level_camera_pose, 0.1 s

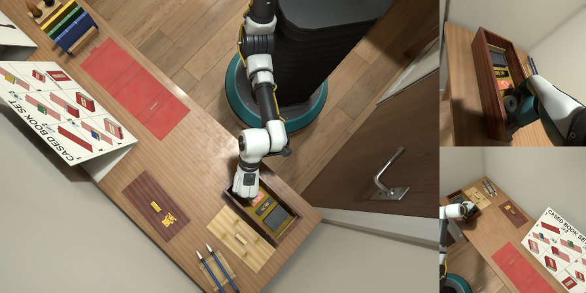R 82 1050 33, -12 99 -6, 1 -6 -100, 20, tips 15 22 124, 15 71 126, 7 45 62, -10 43 56, -22 41 51. Base. Camera 1084, 0 99 16, 100 0 0
R521762258488599494501494400020t500500500i500500500m500500500r500500500l500500500 B500500500

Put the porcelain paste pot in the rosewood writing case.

R521763258482598500502500400006t501518496i502481495l501499500
